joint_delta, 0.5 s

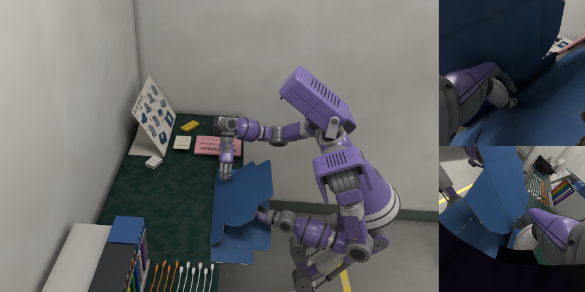R joints 65 35 -22 96 77 -99 -56, 485 -176 863, -1 -4 -100, 0 100 -4, 96, tips 15 -12 123, 20 96 127, 4 106 125, -13 106 122. L joints 2 11 -19 124 -2 -12 2, 417 41 804, 67 -26 -69, -64 26 -72, 10, tips 13 -35 124, 21 -60 125, 4 -59 125, -12 -60 121. Torso joints 394. Base. Camera 480 1323 2065, 3 -82 -58, -100 -6 4

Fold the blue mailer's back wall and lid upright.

R483504498510492511489500t500500500i501501499m500500500r500500500 L499500498492501497500525t508525503i500500500m500499500 B500500500
